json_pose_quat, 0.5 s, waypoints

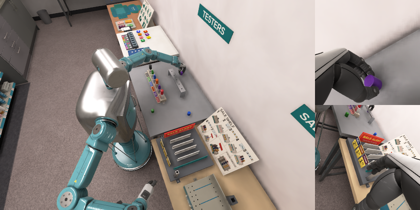R 280 -484 188, 0 0 -100, 51 86 0, 96, tips 15 -12 123, 24 105 124, 4 106 125. L 546 620 32, 0 0 -100, -77 -63 0, 20, tips 15 -27 124, 24 -63 125, 7 -62 126. Base. Camera 355 -535 1114, -4 56 -83, 100 4 -2
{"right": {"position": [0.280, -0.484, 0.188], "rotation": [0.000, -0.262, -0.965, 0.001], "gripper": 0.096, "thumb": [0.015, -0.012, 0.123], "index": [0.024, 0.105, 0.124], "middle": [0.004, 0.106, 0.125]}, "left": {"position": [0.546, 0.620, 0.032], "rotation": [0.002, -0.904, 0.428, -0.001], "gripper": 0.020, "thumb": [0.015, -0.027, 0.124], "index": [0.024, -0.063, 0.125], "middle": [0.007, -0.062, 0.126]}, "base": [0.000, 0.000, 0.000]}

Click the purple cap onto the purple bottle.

{"right": {"rotation": [0.000, -0.262, -0.965, 0.000], "index": [0.023, 0.106, 0.124]}, "left": {"position": [0.525, 0.594, 0.122], "rotation": [0.000, -0.827, 0.561, 0.001], "gripper": 0.005, "thumb": [0.016, -0.045, 0.119], "index": [0.023, -0.055, 0.122], "middle": [0.006, -0.053, 0.121]}}
